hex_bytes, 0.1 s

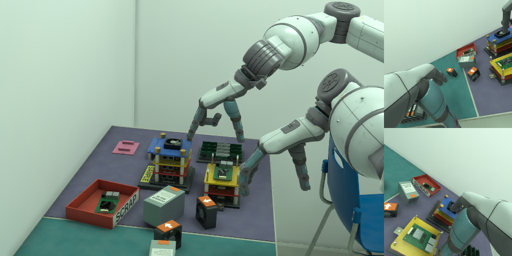R 94 529 1319, 2 100 3, -99 2 12, 86, tips 22 -14 152, 22 130 153, 9 54 92. L 215 516 1006, 0 100 0, 99 0 15, 119, tips 22 14 152, 30 -130 154, 6 -130 154. Camera 695, 2 36 93, 100 -5 0

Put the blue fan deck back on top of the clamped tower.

7298C080080881B7FE4698008008008008008008008008007FF800800800800800000800800800800800800800800800
